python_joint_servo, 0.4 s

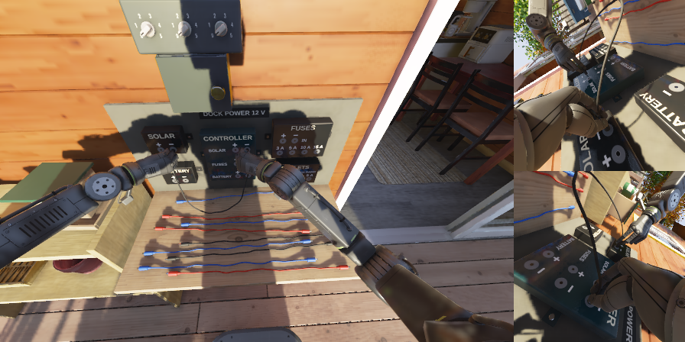R joints 31 19 -42 106 19 -37 -64, 598 2 248, 97 0 -24, 0 100 0, 1, tips 14 30 105, 18 42 105, 3 45 105, -8 33 55, -18 33 50. L joints 42 66 -55 105 104 -8 -116, 596 248 259, 97 -1 -24, 1 100 0, 0, tips 14 -39 103, 19 -50 107, 3 -39 101, -8 -34 54, -19 -34 48. Torso joints 687. Base. Camera 123 -2 655, 70 -4 -71, -6 -100 0
right.servo_j([0.549, 0.337, -0.726, 1.842, 0.326, -0.647, -1.112])
right.gripper.move(0.001)
right.move_thumb(0.014, 0.030, 0.105)
right.move_index(0.018, 0.042, 0.105)
right.move_middle(0.003, 0.045, 0.105)
right.move_ring(-0.008, 0.033, 0.055)
right.move_little(-0.018, 0.033, 0.050)
left.servo_j([0.732, 1.160, -0.952, 1.835, 1.814, -0.140, -2.016])
left.gripper.move(0.000)
left.move_thumb(0.014, -0.039, 0.103)
left.move_index(0.019, -0.050, 0.107)
left.move_middle(0.003, -0.039, 0.101)
left.move_ring(-0.008, -0.034, 0.054)
left.move_little(-0.019, -0.034, 0.048)
torso.move(0.687)
base.move(0.000, 0.000, 0.000)

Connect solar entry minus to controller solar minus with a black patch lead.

right.servo_j([0.568, 0.334, -0.730, 1.808, 0.340, -0.632, -1.119])
right.gripper.move(0.000)
right.move_thumb(0.007, 0.035, 0.103)
right.move_index(0.018, 0.041, 0.104)
right.move_middle(0.003, 0.039, 0.102)
right.move_ring(-0.008, 0.034, 0.055)
left.servo_j([0.737, 1.124, -0.936, 1.794, 1.825, -0.160, -2.041])
left.gripper.move(0.004)
left.move_thumb(0.007, -0.028, 0.106)
left.move_index(0.018, -0.046, 0.105)
left.move_middle(0.003, -0.040, 0.102)
left.move_ring(-0.008, -0.033, 0.054)
left.move_little(-0.019, -0.034, 0.047)
base.move(0.001, 0.000, -0.002)
